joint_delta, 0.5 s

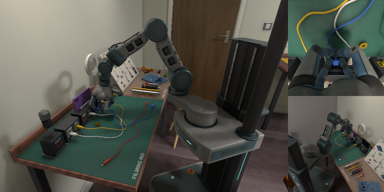R joints 74 -61 22 110 5 37 -29, 507 -286 846, 18 -12 -98, 97 21 15, 25, tips 0 -19 155, 18 0 154, 0 25 158, -27 0 158. Torso joints 523. Base. Camera 551 588 1361, -29 -84 -46, -95 32 0

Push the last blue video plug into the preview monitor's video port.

R507484425529495564506516t500490503i512500504m500506500r497500500
